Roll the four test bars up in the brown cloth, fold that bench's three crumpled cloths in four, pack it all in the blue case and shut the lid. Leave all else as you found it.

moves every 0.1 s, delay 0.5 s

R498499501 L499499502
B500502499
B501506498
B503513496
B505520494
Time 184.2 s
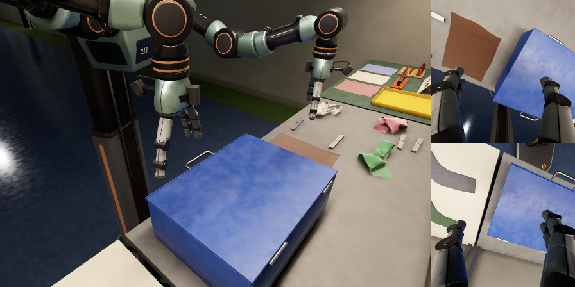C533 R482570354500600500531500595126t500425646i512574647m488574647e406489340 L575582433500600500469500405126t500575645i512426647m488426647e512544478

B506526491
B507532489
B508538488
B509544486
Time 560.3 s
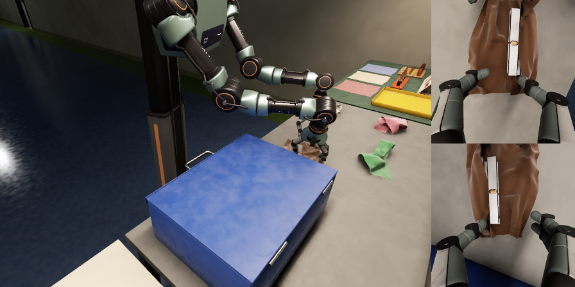C533 R590643455505595532594506467076t500463645i512554646m488558647e510581456 L603643490483595472407494535058t500534645i512469646m488447647e541582541

Ri500488500m500489500 Lt500500501i500500501m500502500
R498499501i500489500m500489500 Lt500502500i500499500m500502500
Ri500495500m500488500 Lt500506501m500502500
Ri500495500m500495500 Li500498500
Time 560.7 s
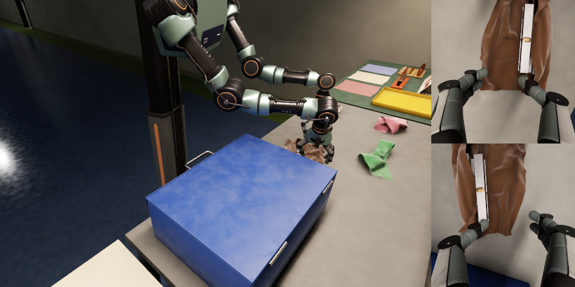C533 R594643453510595529594501466068t500467645i512550647m488554647e511581455 L608643490489595471406500534053t500534645i512467646m488460647e542581541

Rm500495500
Rt500507499i500494499m500495499 B507500500
Rt500517496i500488498m500487498 B517500500
Rt500499500i500499500m500498500 B523500500
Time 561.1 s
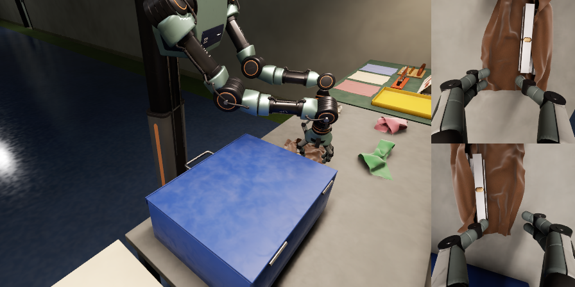C533 R594643453511595529594500466056t500466645i512537647m488541647e510581455 L608643489489595471406500534049t500533645i512468647m488465647e542581541

Ri500503501 B518500500
hold
hold
hold
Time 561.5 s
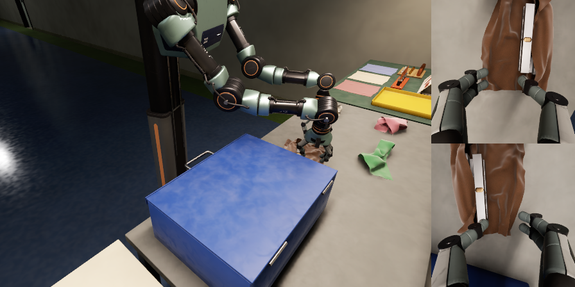C533 R595642452511595529594500466047t500469645i512532646m488534646e513581454 L609642489490595471406501534050t500534646i512467647m488467646e545581540

hold
hold
hold
hold
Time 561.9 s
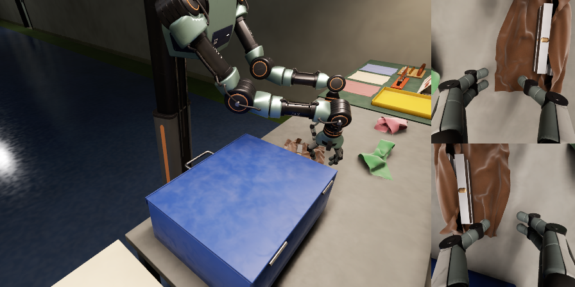C533 R603644449510595529594501466048t500467645i512532647m488532647e518581453 L617644486489595471406499534050t500534646i512467647m488467646e549582538

hold
hold
hold
R507509499498501494500
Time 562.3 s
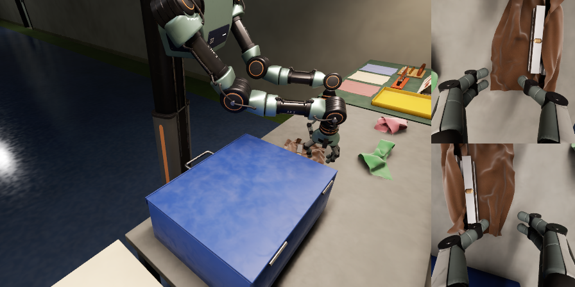C533 R601643450511595529594500466049t500466645i512533647m488532647e518581453 L614643487490595471406500534050t500534646i512467647m488467646e549581538

R516521498496502490500
R515524498496502490500
R509518499497501492500
R502513500
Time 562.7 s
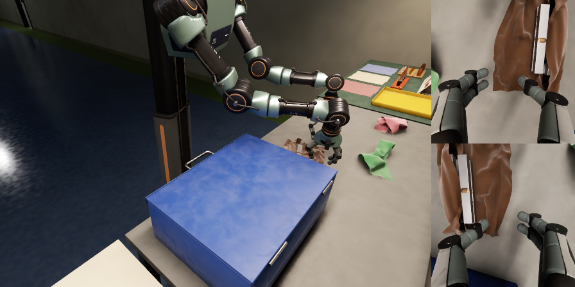C533 R601643450511595529594500465049t500466645i512533647m488532647e517581453 L615643487489595471406500534050t500534646i512467647m488467646e549581538

R497510501
R497507501
R497506501
R499503501
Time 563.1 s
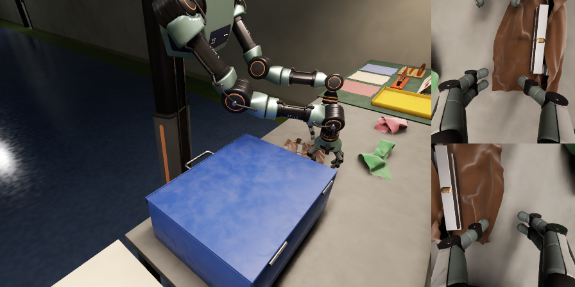C533 R607651449522594525592488464049t500466645i512533647m488533647e517581453 L615643487489595471406500534050t500534646i512467647m488467646e549581538

R500501500
R501501500
R502501499
R502501499
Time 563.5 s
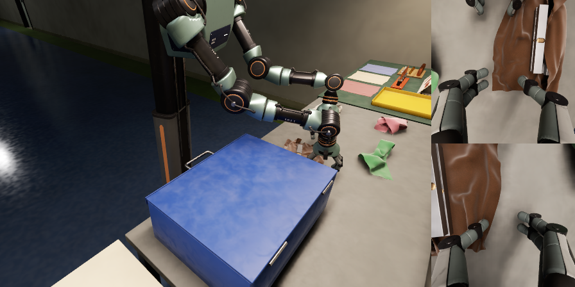C533 R607655450524594524592485464049t500466645i512533647m488533647e517582453 L615643487489595471406500534050t500534646i512467647m488467646e549581538

R502501499
R502501499
R502501499
R503501498
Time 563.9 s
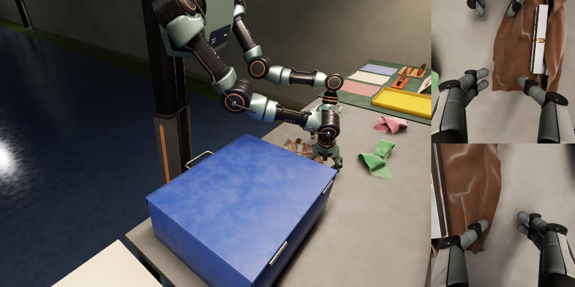C533 R607656449524594524592486464050t500465645i512533647m488533647e518581452 L615643487489595471406500534050t500534646i512467647m488467646e549581538

R503501498t500502501
R502501498
R502501499
R502502499
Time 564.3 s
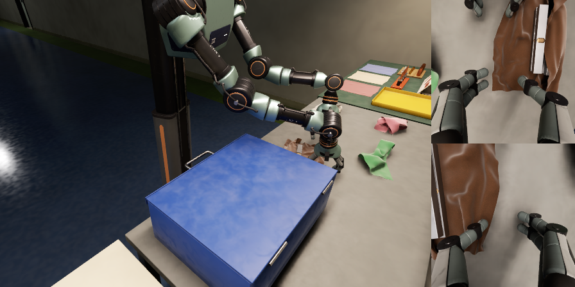C533 R608656449524594524592486464051t500465645i512533647m488533647e519580452 L615643487489595471406500534050t500534646i512467647m488467646e549581538

R502502499
R502502498t500502500
R503502498
R503502498
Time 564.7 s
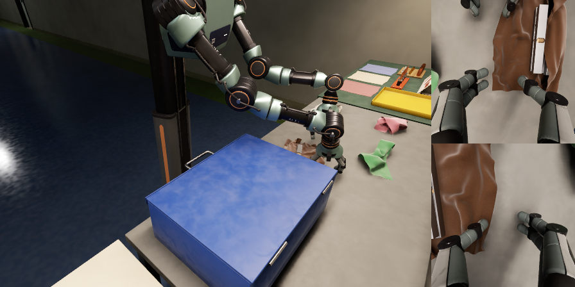C533 R610655449524594524592486464051t500465646i512533647m488533647e521578451 L615643487489595471406500534050t500534646i512467647m488467646e549581538

R502502498
R501502498
R502502498
R502502498
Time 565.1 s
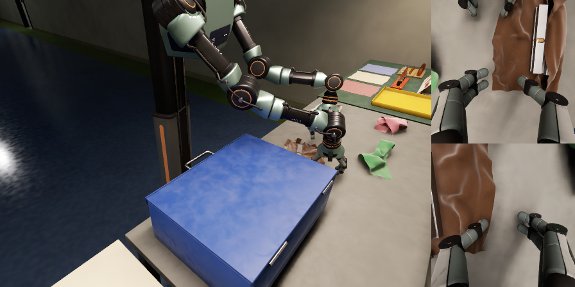C533 R611655448524594524592486464050t500465646i512533647m488533647e523576450 L615643487489595471406500534050t500534646i512467647m488467646e549581538

R502502498t500502499
hold
hold
Rt500502500
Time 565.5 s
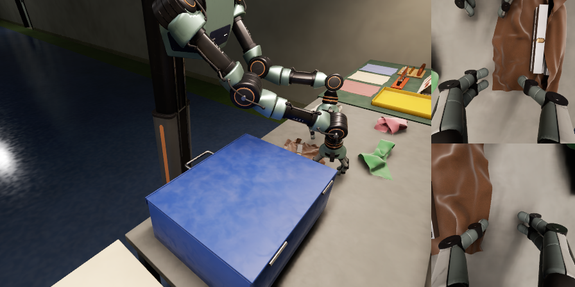C533 R612655448524594524592486464050t500466646i512533647m488533647e525575449 L615643487489595471406500534050t500534646i512467647m488467646e549581538

hold
hold
R499496500t500505501i500495500m500495500 L499502501t500495500i500505500m500505500
R499492500 L498506501
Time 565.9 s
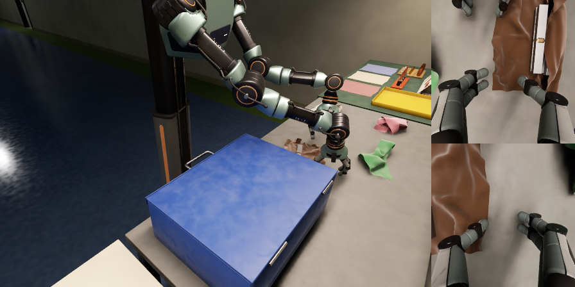C533 R613656447524594524592486464049t500466645i512533647m488533647e526573448 L615643487489595471406500534050t500534646i512467647m488467646e549581538

R497489502t500505500i500495500m500495500 L497507502t500495500i500505500m500505500
R492490503t500505500i500494500m500495500 L496507502500500499500t500495500i500505500m500505500
R482490507502500500500t500504499i500497499m500497499 L495507502499500496500t500495500i500505500m500505500
R474492511504500500500t500511497i500491498m500492498 L495507502499499495500t500496499i500503499m500502499
R470495513505499500500t500503499i500497499m500497499 L495508502499499495500t500489497i500508498m500508498
R473499512505499501500t500507498i500494499m500494499 L497509501499499495500t500497500i500502500m500502500
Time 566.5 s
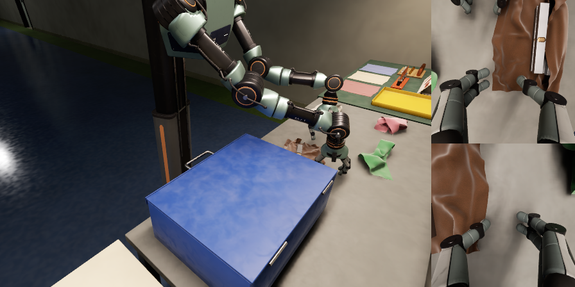C533 R614654447524594524592486464041t500471646i512529647m488529647e524576449 L615645487489595471406500534043t500530646i512471647m488470646e549582538

R482504508t500495502i500502501m500502501 L498510501500500496500t500494498i500505499m500505499
R491508504 L499511501500500498500t500505501i500497501m500498501
R496510502501500500500 L499511501m500498501
R498509501 L499510501
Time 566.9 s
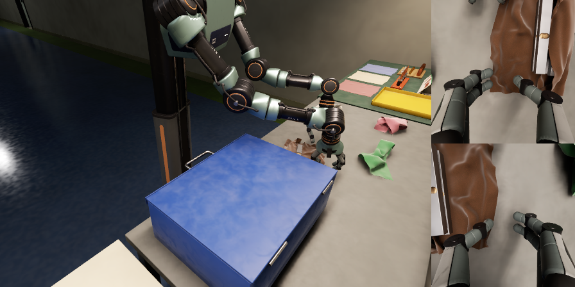C533 R606651450524593527592487463027t500479644i512523646m488523646e513584454 L613648488494595470406505534033t500525645i512476646m488475646e544584539

R499506500 L499506500t500502501
R499504500 L499504500
R499503500 L499503500
R499503500 L499502501
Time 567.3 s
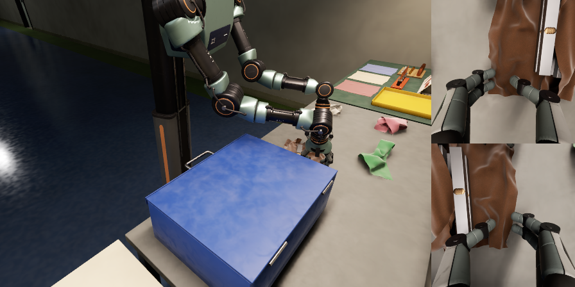C533 R599653453523592531592489463030t500476645i512523646m488523646e509586455 L613653488498595469406509533026t500521644i512479646m488478646e543585540

hold
hold
hold
Lt500501500
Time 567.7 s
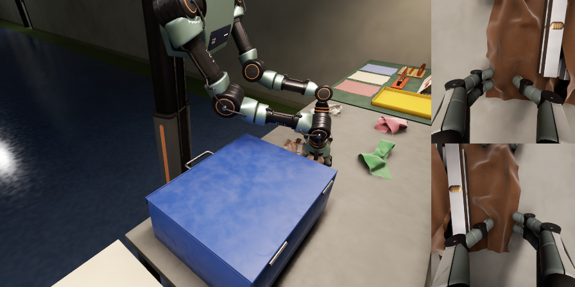C533 R599656453523592531592489463032t500475646i512523646m488524646e510586455 L613656488498595469406509533031t500525645i512476646m488476646e543585540

Rt500508500i500495500m500493500 Lt500495500i500507500m500505500
R498501501499500499500t500510500m500490500 L498500501i500510500
R497501501t500505500m500496500 L497500501500500499500i500505500m500505500
R496501502t500505500i500495500m500495500 L496500501t500496500i500505500m500505500
R496500501500500499500i500495500 L496500501t500496500m500505500
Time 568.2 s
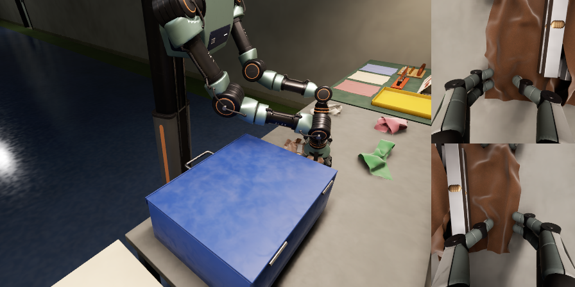C533 R599656453523592531592489463032t500475646i512523646m488524646e510586454 L613656488498595469406509533031t500525645i512476646m488476646e543585540

R495500502t500503499i500498499m500497499 L496500501t500496500
R496500502499500499500t500514494i500490496m500489496 L496499501t500495499i500504499m500504499
Rt500522489i500484493m500483493 L496499501t500487495i500511496m500510496
Rt500516493i500488496m500487496 L497499501t500483493i500514495m500514495
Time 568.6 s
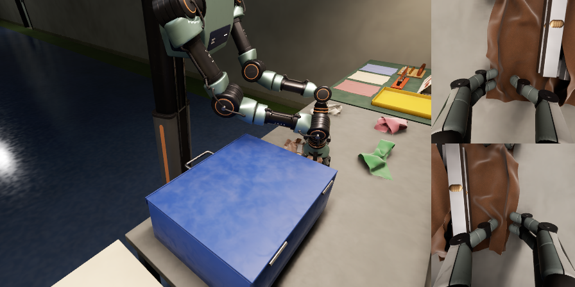C533 R599656454524592531592488463018t500483645i512518646m488517646e509587455 L612656488499595469406510533020t500519645i512483647m488482647e542586540

R499499500t500503499i500496499m500496499 Lt500502501i500498501m500499501
Rt500495503i500503502m500500501 Lt500509504i500492503m500494503
Rt500493505i500505503m500503502 Lt500511504i500491503m500492503
Rt500493504i500505503 Lt500505502i500496501m500496501
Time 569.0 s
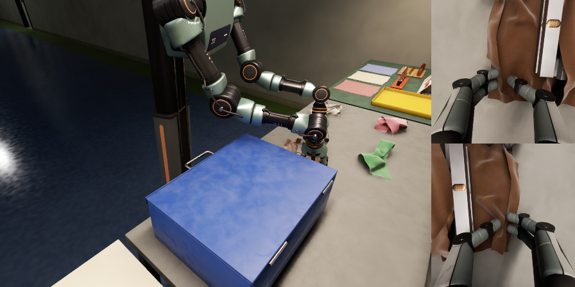C533 R597657454525592530592487464000t500496641i512509643m488508643e507588456 L611656489499595469406510533008t500513644i512488646m488487645e541587541

Lt500501501
Rt500499501i500501501m500502501
R499499500
hold
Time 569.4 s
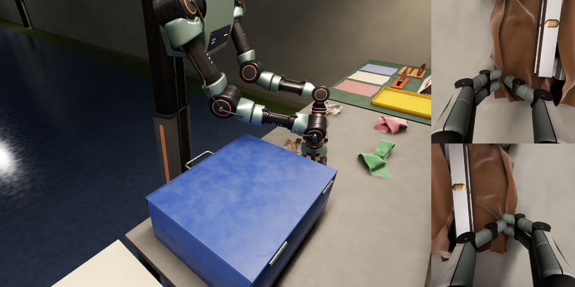C533 R598656454525592530592487464000t500495642i512508644m488507644e507588456 L611656489499595469406510533010t500514645i512487646m488488646e540587541

hold
Rt500499500
hold
Rm500502501 Lt500500499
hold
Ri500501500
hold
Rt500499501
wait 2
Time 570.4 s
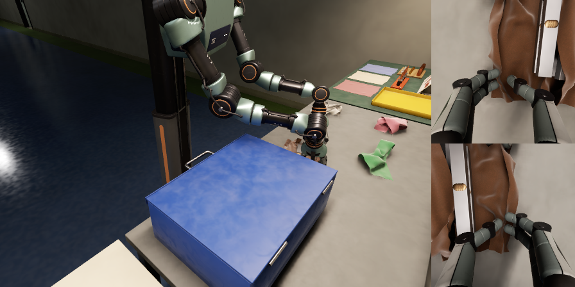C533 R597656454525592530592487464003t500490645i512512646m488509645e507588456 L611656489499595469406510533012t500515645i512486647m488486646e540587541

Lt500500501
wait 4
Rt500502499i500499500m500501501 Lt500496500i500503500m500503500
Rt500508497i500494498m500496499 Lt500495500i500505500m500505500
Rt500515492i500488495m500490496 Lt500494500
Rt500521488i500483492m500483492 Lt500495500i500505500m500505500
Rt500518489i500485493m500485492 Lt500495500i500505500m500505500
Rt500510494i500491496m500491496 Lt500495500i500505500m500505500
Rt500504499i500495499m500497499 Lt500495500i500505500m500505500
Lt500495500i500505500m500505500
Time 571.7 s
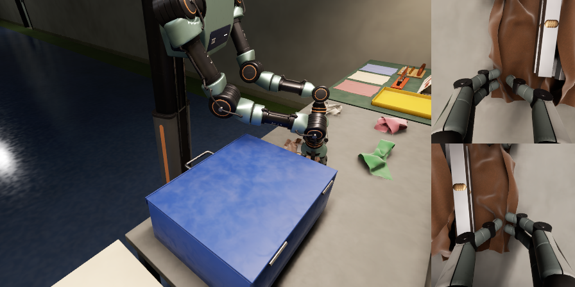C533 R597656454525592530592487464000t500494644i512509645m488508645e507588456 L611656489499595469406510533006t500511646i512489647m488488647e540587541

Lt500495499i500506499m500506499
Rt500506497m500495498 Lt500497499m500507499
Ri500493497 Lt500486493i500511495m500510495
Lt500475486i500519490m500519491
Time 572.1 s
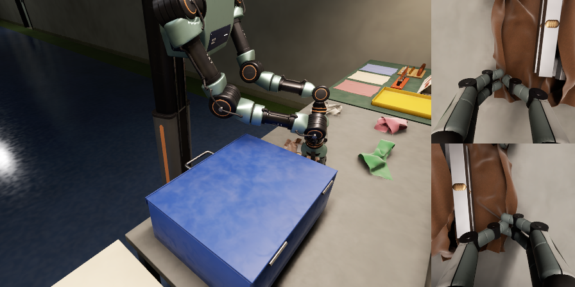C533 R597656454525592530592487464000t500500640i512504644m488502643e507588456 L611656489499595469406510533000t500506646i512493647m488492647e540587541

Lt500466477i500527484m500526485
Lt500467477m500526485
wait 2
R500498500m500494498 L499499500
R501496500 L500497500
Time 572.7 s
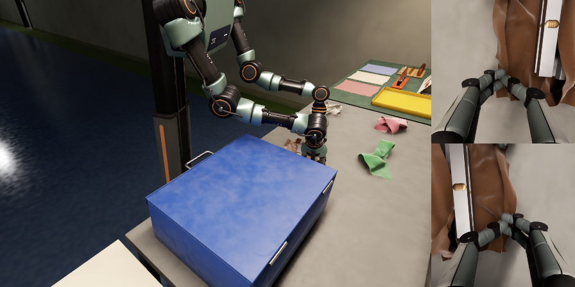C533 R597656454525592530592487464000t500500642i512505645m488502644e507588456 L611656489499595469406510533000t500504647i512496647m488494647e540587541

R502495500 L502496499
R502495500 L503495499t500471480i500523487m500524487
R501496500t500508496i500492497m500493497 L502495500t500473482i500520488m500522488
R501495499t500511494i500490495m500491495 L501495500t500476485i500518490m500520490
R501495499t500514492i500487494m500489494 L501495499t500481490i500513493m500515493
R501495499t500516490i500485492m500487492 L501495499t500483491i500512494m500513494
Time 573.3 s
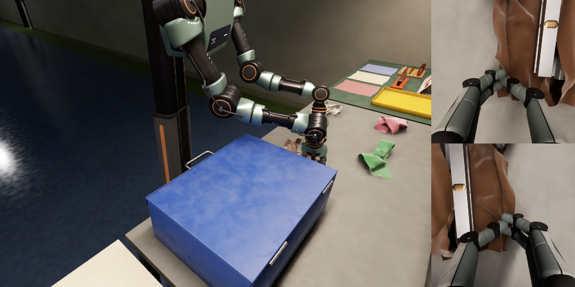C533 R598656454525592530592487464000t500499642i512505645m488502645e507588456 L611656489499595469406509533000t500504646i512497647m488494647e541587540

Rt500518488i500483491m500485491
Rt500520486i500481490m500483490 L500498500
Rt500517489i500484492m500485492
Rt500511493i500489495m500490495
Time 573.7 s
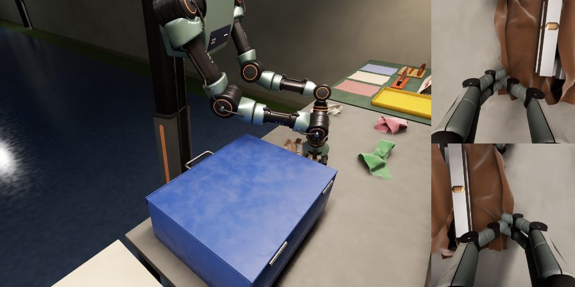C533 R599654453525592530592487464000t500500642i512504644m488502644e508587456 L612654488499595469406510533000t500504646i512497647m488494647e541586540

Rt500505497i500495498m500495498
Rt500499500i500499500m500499500
Rt500494502i500504502m500505502
hold
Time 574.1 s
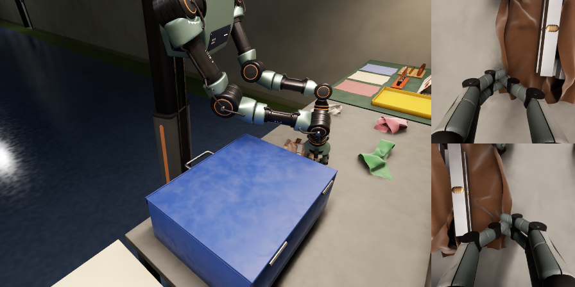C533 R599653453525592530592487464000t500502641i512502644m488501644e508587456 L613653488499595469406510533000t500504646i512497647m488493647e542586540

Rt500495502i500503501
Rt500496501
Rt500496501
Rm500503501
Rt500499500i500499499m500501500
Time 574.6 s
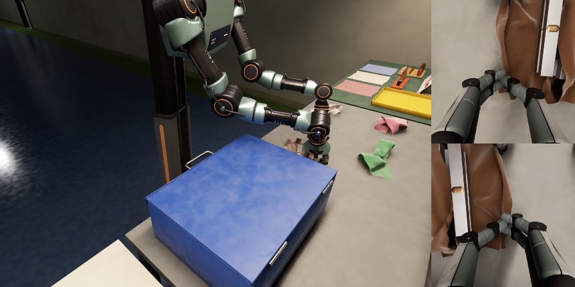C533 R599653453525592530592487464000t500498642i512505646m488503645e508587456 L613653488499595469406510533000t500504646i512496647m488493647e542586540

Rt500512494i500490495m500491496
Rt500522486i500482490m500482490
Rt500524484i500481489m500480488
Rt500516491i500487494m500487493
Rt500507496i500493497m500493497
Rt500501500i500498500m500498500
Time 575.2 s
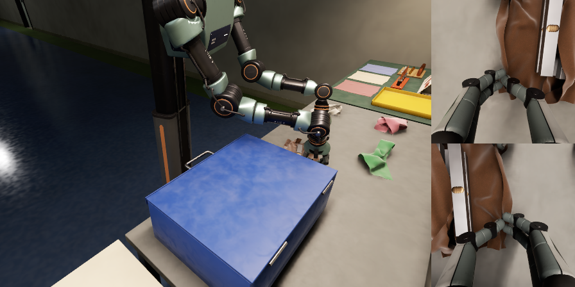C533 R599653453525592530592487464000t500494643i512506646m488506646e508587456 L613653488499595469406510533000t500504646i512496647m488493647e542586540

Rt500495502i500503501m500503501
Rt500493503i500504502m500504502
hold
Ri500503501
Rt500499500i500501500
Rt500512493i500491495m500490495
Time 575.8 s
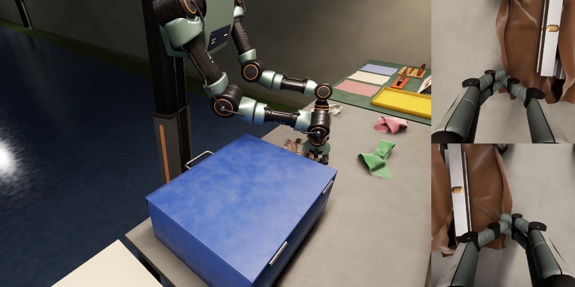C533 R599653453525592530592487464000t500499641i512504645m488503645e508587456 L613653488499595469406510533000t500504646i512496647m488493647e542586540

Rt500523486i500482490m500482490
Rt500524485i500480489m500480488
Rt500515492i500487494m500487493
Rt500506496i500493497m500493496
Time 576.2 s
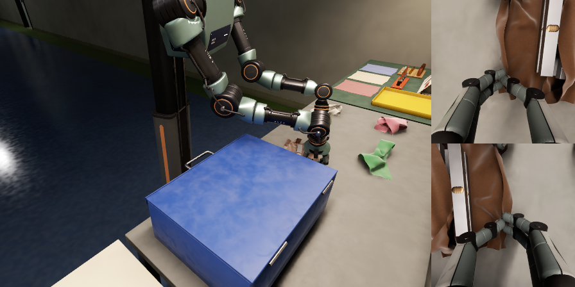C533 R599653453525592530592487464000t500494643i512507646m488506647e508587456 L613653488499595469406510533000t500504646i512496647m488493647e542586540

Rt500500499i500498500m500498500
Rt500494502i500503501m500503501
Rt500493503i500505502m500504502
Rm500504502
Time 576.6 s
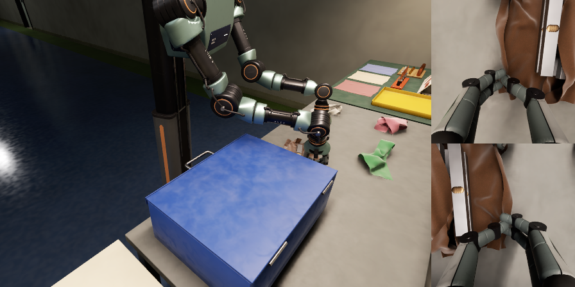C533 R599653453525592530592487464000t500502640i512503644m488502644e508587456 L613653488499595469406510533000t500504646i512496647m488493647e542586540

hold
Rt500498501i500501500m500501500
Rt500511494i500490495m500490495
Rt500522487i500481491m500481490
Rt500523485i500480489m500480488
